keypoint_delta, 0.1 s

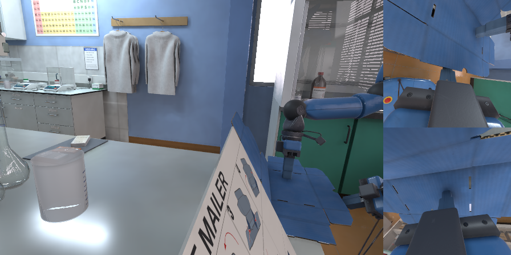R 340 352 704, -6 98 -20, 27 21 94, 0. L 452 381 579, -51 64 58, 23 -55 81, 0. Base. Camera 1167, 1 26 96, 100 -3 0

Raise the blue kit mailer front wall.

R500512500501499495503501504 L498480505496503493496502492 B500500500
